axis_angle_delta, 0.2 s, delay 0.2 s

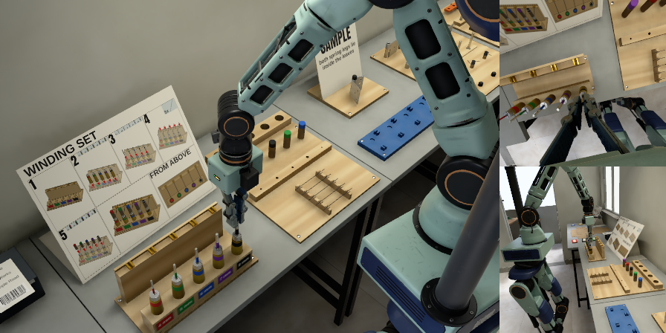R 343 286 163, 1 1 -100, 18 -98 -1, 7. Base. Camera -303 677 1049, 60 -39 -70, -54 -84 1

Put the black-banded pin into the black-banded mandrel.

position: 0.0 0.0 -0.1; gripper: 2.0
base: 0.0 0.0 0.0
